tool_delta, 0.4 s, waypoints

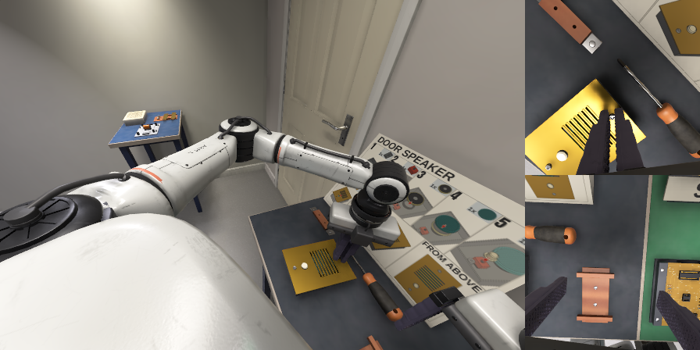R 260 388 9, 0 100 0, 21 0 -98, 128. L 209 463 234, -4 100 -1, 94 4 -33, 8. Base. Camera 517, 0 62 78, 100 0 0

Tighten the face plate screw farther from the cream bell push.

R500499500500500501500 L501500500500500604499 B500500500
